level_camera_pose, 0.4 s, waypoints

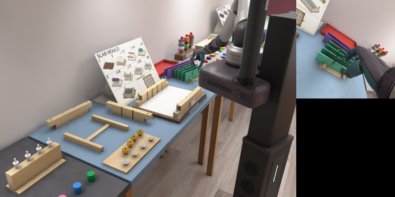R 302 580 1668, -13 99 12, -70 -17 69, 27, tips 15 26 125, 24 67 125, 6 68 125, -10 41 66, -21 39 60. Base. Camera 1524, 0 44 90, 100 -1 0
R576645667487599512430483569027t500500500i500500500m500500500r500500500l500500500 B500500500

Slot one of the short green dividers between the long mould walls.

R575646667487598512430482569011t500507500i500492500m500491500
